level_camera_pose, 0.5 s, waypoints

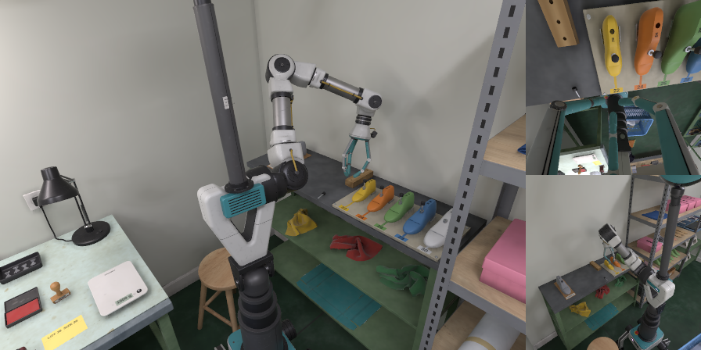R 297 681 1162, -26 92 -28, 5 -28 -96, 27, tips 0 -25 200, 16 9 200, -15 8 200. Base. Camera 813, -4 49 87, 100 9 0
R574670540474592472505472404027t500500500i500500500m500500500 B500500500

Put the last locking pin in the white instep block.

R553695558460589478562509422027t500499500i500499500m500500499
